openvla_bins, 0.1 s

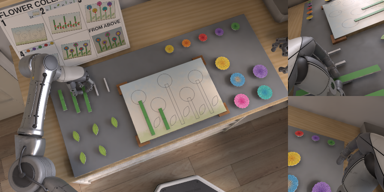R 471 -130 1021, -28 35 90, -16 -94 31, 40, tips 13 12 129, 16 89 130, 7 47 80, -11 44 72. L -231 -17 1118, 12 55 83, -91 40 -13, 0, tips 18 -38 122, 20 -61 124, 7 -47 74, -11 -44 66. Base. Camera 1089, 0 -31 -95

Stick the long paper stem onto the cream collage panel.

128 128 128 128 128 128 99 128 128 128 128 128 128 128 128 128 128 128 128 130 127 123 128 128 128 0 128 128 128 128 128 128 128 128 128 128 128 128 128 128 128
